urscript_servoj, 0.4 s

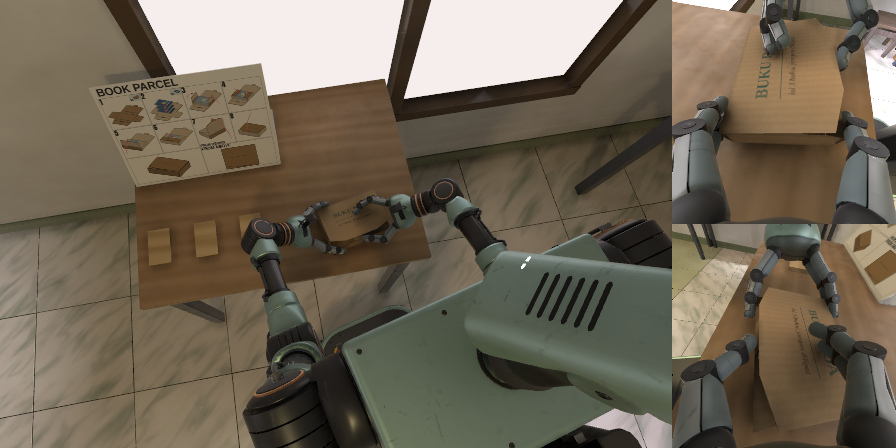R joints -5 2 79 66 -71 -21, 415 -51 58, 20 85 -48, 97 -12 19, 62, tips 0 -39 145, 12 35 146, -12 46 147. L joints 11 -2 60 52 -79 -16, 447 29 32, -2 -80 -60, -100 3 -1, 121, tips 0 71 146, 12 -67 148, -12 -69 146. Torso joints 801. Base. Camera 116 178 1151, 29 -14 -95, -40 -92 2
servoj([-0.0863, 0.0323, 1.3736, 1.1582, -1.2417, -0.3695]) # right
rq_move(129) # right
set_thumb([0.000, -0.039, 0.145]) # right
set_index([0.012, 0.035, 0.146]) # right
set_middle([-0.012, 0.046, 0.147]) # right
servoj([0.1928, -0.0433, 1.0535, 0.9082, -1.3784, -0.2766]) # left
rq_move(9) # left
set_thumb([0.000, 0.071, 0.146]) # left
set_index([0.012, -0.067, 0.148]) # left
set_middle([-0.012, -0.069, 0.146]) # left
set_torso([0.801])
set_base([0.000, 0.000, 0.0000])

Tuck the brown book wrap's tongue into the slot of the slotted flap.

servoj([-0.0964, 0.0380, 1.3755, 1.1524, -1.2446, -0.3514]) # right
rq_move(167) # right
set_thumb([0.000, -0.036, 0.145]) # right
set_index([0.012, 0.033, 0.146]) # right
set_middle([-0.012, 0.032, 0.146]) # right
servoj([0.1912, -0.0405, 1.0540, 0.9082, -1.3806, -0.2882]) # left
rq_move(39) # left
set_thumb([0.000, 0.062, 0.149]) # left
set_index([0.012, -0.055, 0.151]) # left
set_middle([-0.012, -0.060, 0.150]) # left
set_base([0.000, 0.000, -0.0001])
